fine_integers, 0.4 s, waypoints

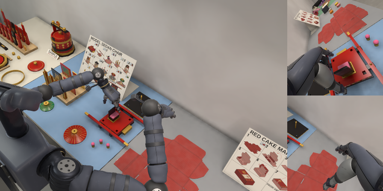R 540 -300 372, 0 0 -100, 100 0 0, 96, tips 15 -12 123, 21 106 124, 4 106 125, -13 107 122, -28 104 102. L 598 73 130, 0 -3 -100, -6 100 -3, 72, tips 15 12 123, 15 -106 124, 6 -44 74, -10 -40 66, -22 -39 60. Camera -124 -688 1353, 55 41 -73, 64 -77 6
54048,-29983,37180,-22216,-22206,16,9600,1495,-1203,12307,2111,10564,12424,395,10632,12533,-1254,10668,12163,-2815,10435,10223,59826,7310,12963,-963,31372,-483,7193,1470,1207,12255,1530,-10574,12367,593,-4397,7430,-993,-3978,6577,-2164,-3909,5965

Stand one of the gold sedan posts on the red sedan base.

54041,-29973,37183,-22231,-22192,19,9600,1492,-1200,12307,2113,10562,12425,393,10631,12533,-1256,10666,12164,-2816,10434,10224,59286,9289,15093,-2644,31261,-475,4775,1473,-677,12445,1464,-9258,12553,591,-4396,7419,-994,-3977,6584,-2135,-3873,5936
